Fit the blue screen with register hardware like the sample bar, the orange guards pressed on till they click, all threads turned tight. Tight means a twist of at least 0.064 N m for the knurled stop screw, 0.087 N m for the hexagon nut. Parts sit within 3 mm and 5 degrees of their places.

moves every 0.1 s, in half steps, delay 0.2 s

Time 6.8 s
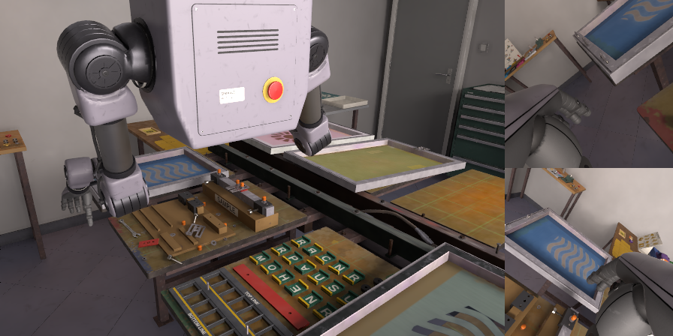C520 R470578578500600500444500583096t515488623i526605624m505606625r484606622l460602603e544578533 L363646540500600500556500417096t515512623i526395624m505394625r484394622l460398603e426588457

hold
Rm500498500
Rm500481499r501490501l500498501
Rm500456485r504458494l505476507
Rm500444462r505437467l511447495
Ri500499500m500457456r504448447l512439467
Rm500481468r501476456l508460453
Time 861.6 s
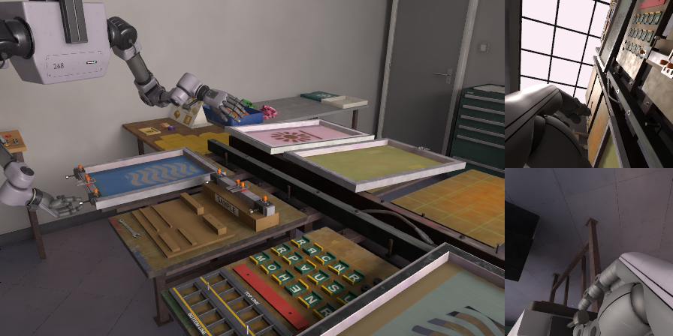C520 R338656582585500552480593532006t515530625i522560626m505543574r489540566l473537559e258574589 L480589633565574518449526582096t515512623i526395624m505394625r484394622l460398603e385577703

R500500500519500512500t501512497i499491496m500500499r500500499l500501499
R502498500527500516500t503522493i499483491m500500497r500500497l500500497
R502498500530500519500t502517495i499489494
R500498500532500519500t503514496m500500497r500500497l500500497
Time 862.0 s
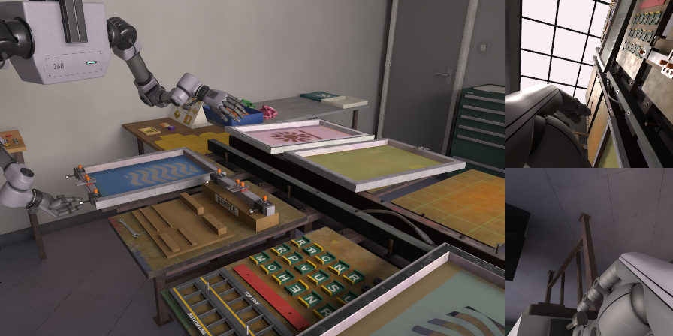C520 R338656582585500552475588540005t514530625i521557626m505543574r489540566l473537559e258575587 L480589633565574518449526582096t515512623i526395624m505394625r484394622l460398603e385577703

R498498500532498519500m500500497r500500497l500500498
R498498500530498519500t505513497m500500497r500500497l500500498
R500500500519500512500t506514496i499486494m500500497r500500497l500500498
Rt507516495i499483493m500500497r500500497l500501498
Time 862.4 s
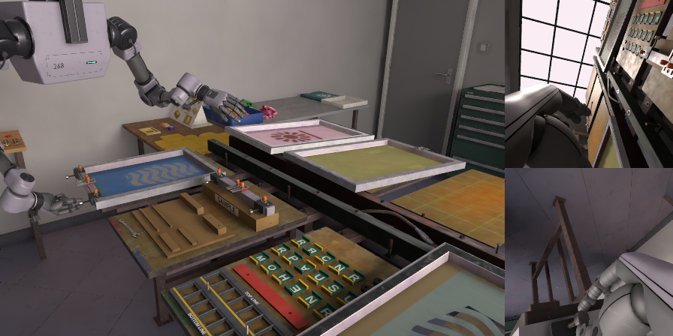C520 R338656582585500552464573559002t512533624i521557625m505543571r489540563l473538556e261579582 L480589633565574518449526582096t515512623i526395624m505394625r484394622l460398603e385577703

Rt507519494i498481492m500500497l500501498
R500500500t507522492i498478490m500500497r500501497l500501498
R500500500502498502500t508526490i498475487m500500497
R500500500517500510500t509527489i498474486m500501498l500501499
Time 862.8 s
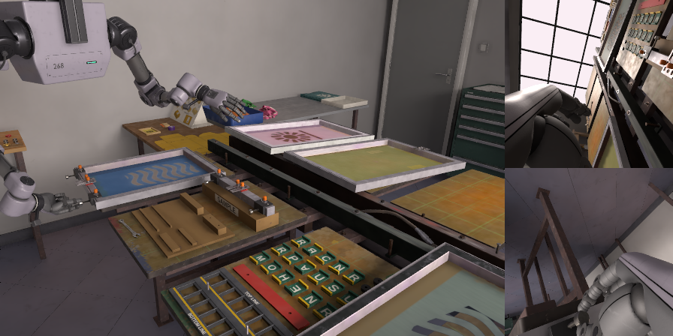C520 R338656582585500552461566564002t511533624i521557625m505543567r489540559l473538553e262580580 L480589633565574518449526582096t515512623i526395624m505394625r484394622l460398603e385577703

R500498500532500519500m500501498r500501499l500501499
R500498500540500524500
R500498500540498526500
R500498500527498516500t512526489i498475487m500501499r500501499l500501499
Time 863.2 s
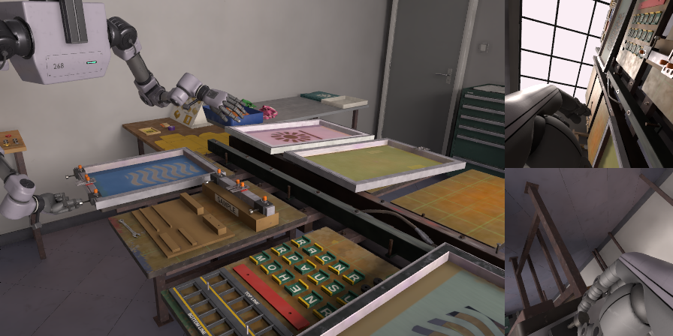C520 R338656582585500552457556571001t510534624i521556625m505544564r488541557l472539552e263582578 L480589633565574518449526582096t515512623i526395624m505394625r484394622l460398603e385577703

hold
hold
hold
Rt513526489
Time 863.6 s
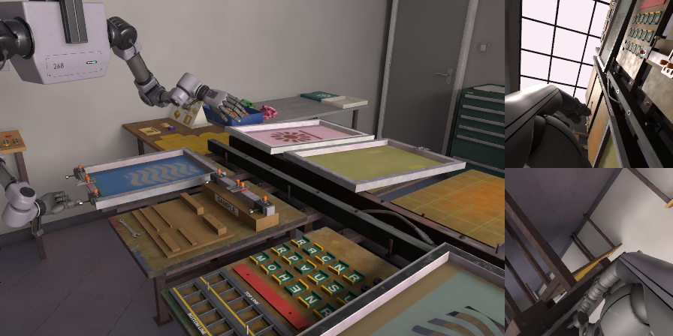C520 R338655582585500553451536579001t509535623i521556625m505545562r488542556l472540551e267584574 L480589633565574518449526582096t515512623i526395624m505394625r484394622l460398603e385577703

Rt511520493i499480491
Rt504507498i500493497
Rt500499500i500501500
hold
Rt500499500
Ri500500499
Rt501497500i500502500
Rt503493500i501507500m500499503r500499503l500499503
Rt505489500i501513500m500498507r500499505l501498505
Rt504489501i501513501m500499508r500499506l501498506
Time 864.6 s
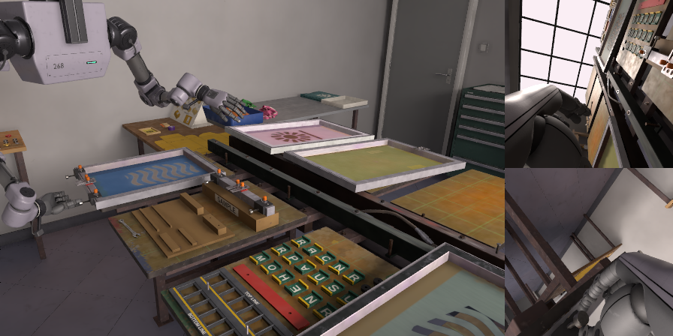C520 R338655582585500553451536579005t508532623i522559625m505545562r488543555l472540550e267584574 L480589633565574518449526582096t515512623i526395624m505394625r484394622l460398603e385577703

Rt503489501i501512501m500499507r500499506l500498505
Rt502490501i501511501m500500505r500499505l500499504
Rt502492500r500499504
Rt501495500m500500502
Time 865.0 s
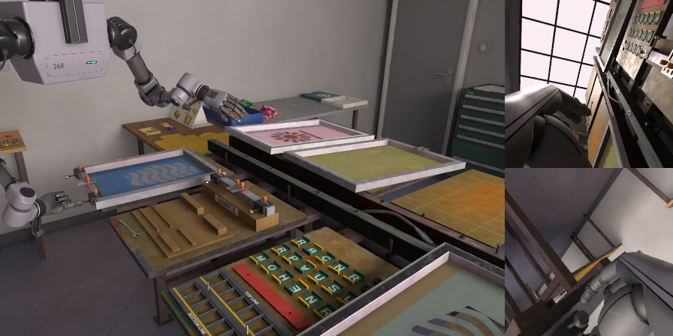C520 R338655582585500553451536579023t513520624i523573626m505543570r489541562l473538557e267584573 L480589633565574518449526582096t515512623i526395624m505394625r484394622l460398603e385577703

Rl500500501
Rm500500501
hold
hold
R498500498
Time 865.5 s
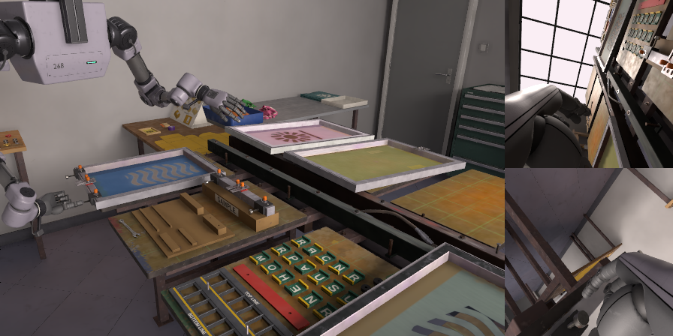C520 R338655582585500553451536579035t515512624i524581626m505543574r489540566l473537559e267584574 L480589633565574518449526582096t515512623i526395624m505394625r484394622l460398603e385577703

R485500491
R470496481498502500500
R458480474492502495500
R456462472485500491500
R454444472479500486500
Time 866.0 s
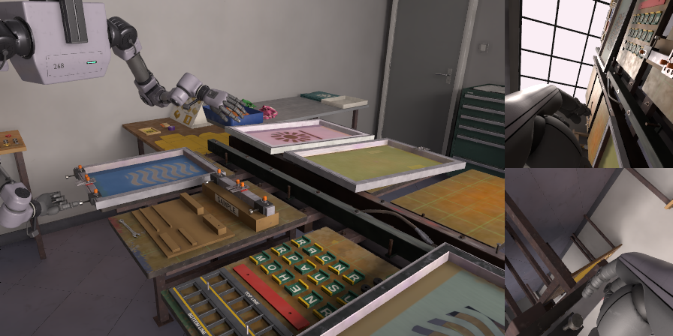C520 R334655579585501552451537579035t515512624i524581626m505543574r489540566l473537559e264583571 L480589633565574518449526582096t515512623i526395624m505394625r484394622l460398603e385577704

R454432472475500484500
R456430474473500484500
R460434476475500484500
R470448481481500486500
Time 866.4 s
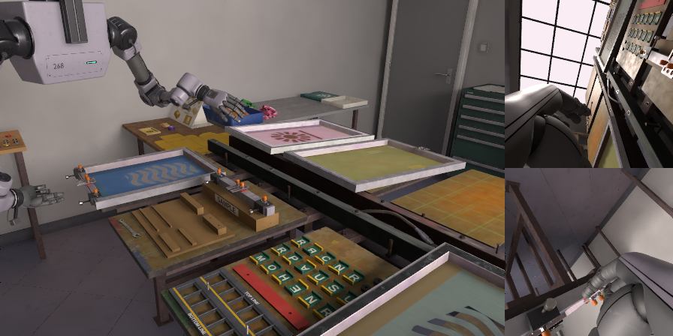C520 R325643574585501552455553572035t515512624i524581626m505543574r489540566l473537559e249572565 L480589633565574518449526582096t515512623i526395624m505394625r484394622l460398603e386577704

R479464488487500491500
R490480495
hold
hold
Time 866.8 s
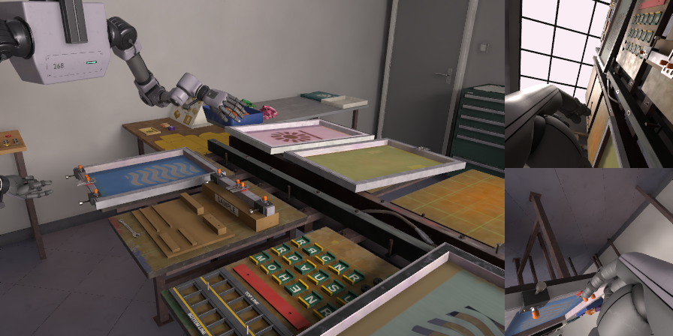C520 R319633570585501553460565564035t515512624i524581626m505543574r489540566l473537559e236557554 L480589633565574518449526582096t515512623i526395624m505394625r484394622l460398603e385577704

R500502500500500498500
hold
hold
hold
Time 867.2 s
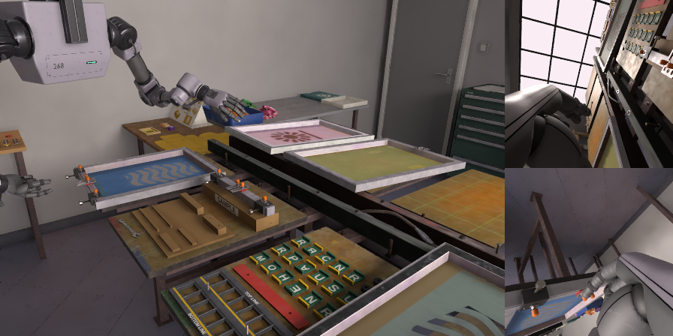C520 R319633570585500553460566564035t515512624i524581626m505543574r489540566l473537560e235555553 L480589633565574518449526582096t515512623i526395624m505394625r484394622l460398603e385577703

hold
hold
hold
hold
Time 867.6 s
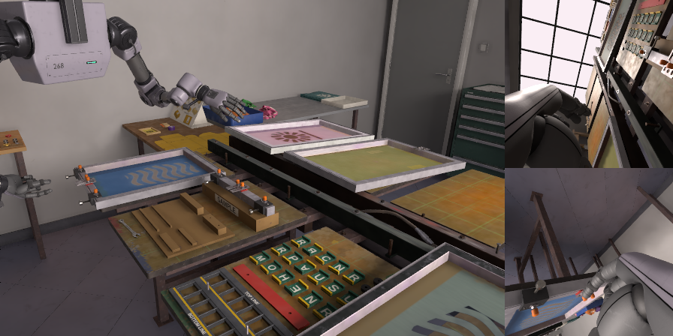C520 R319633570585500553460566564035t515512624i524581626m505543574r489540566l473537559e235555553 L480589633565574518449526582096t515512623i526395624m505394625r484394622l460398603e385577703

hold
hold
hold
hold
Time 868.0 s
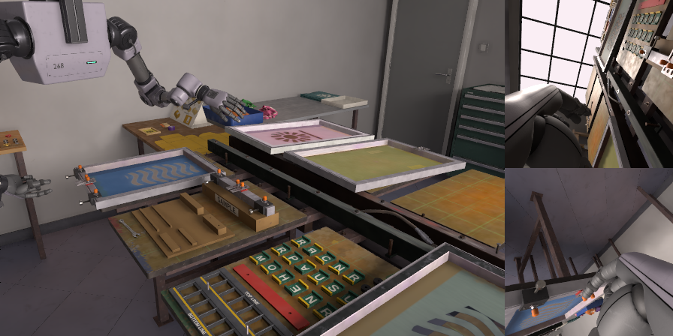C520 R319633570585500553460566564035t515512624i524581626m505543574r489540566l473537559e235555553 L480589633565574518449526582096t515512623i526395624m505394625r484394622l460398603e385577703

done
